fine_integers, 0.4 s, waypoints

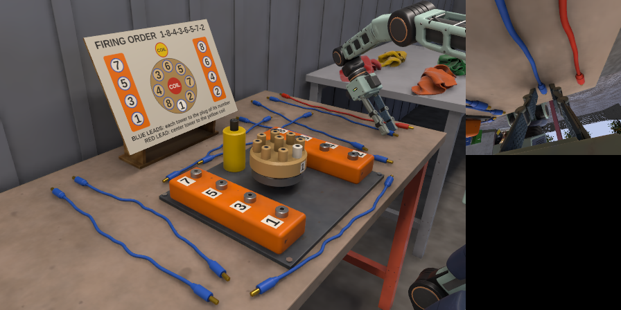R 406 -334 826, -68 15 -71, -22 -98 0, 32. Base. Camera 35 881 1311, 58 -68 -45, -76 -64 0
40636,-33362,82576,-28174,3099,11495,3197,0,0,0

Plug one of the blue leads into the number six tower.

40621,-33372,82438,-28225,2982,11499,0,-7,18,0
